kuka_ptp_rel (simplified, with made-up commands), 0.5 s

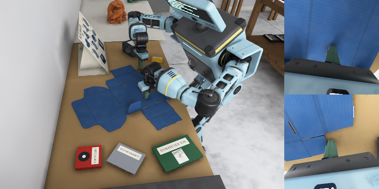R joints 116 59 -84 135 87 -93 75, 381 -233 19, 0 -1 -100, 2 -100 1, 0. L joints 115 26 -82 103 86 -83 -13, 495 39 17, 1 -21 -98, -100 -2 0, 0. Torso joints 305. Base. Camera 992 829 841, -39 -65 -66, -87 49 3

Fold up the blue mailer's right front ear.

R: PTP_REL {A1 0.12, A2 -3.22, A3 0.41, A4 -0.26, A5 0.30, A6 -0.79, A7 2.90}
L: PTP_REL {A1 -0.02, A2 0.10, A3 0.01, A4 0.04, A5 0.02, A6 0.03, A7 -0.06}
L: GRIP(0.3)
